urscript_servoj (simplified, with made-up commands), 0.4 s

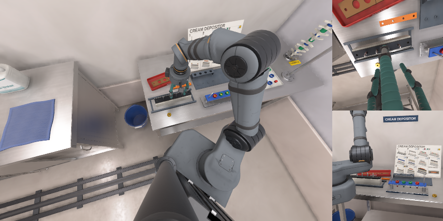R joints -2 -72 29 100 -17 60 -23, 322 361 152, 0 -1 -100, 99 -15 0, 84. Torso joints 738. Base. Camera -15 202 765, 29 21 -93, 59 -81 0
servoj([-0.0288, -1.2601, 0.5139, 1.7420, -0.2885, 1.0466, -0.4072])
rq_move(89)
set_torso([0.738])
set_base([0.000, 0.000, 0.0000])

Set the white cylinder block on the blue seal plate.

servoj([-0.0434, -1.2681, 0.5792, 1.7300, -0.2620, 0.9720, -0.3650])
set_base([0.000, 0.000, -0.0001])
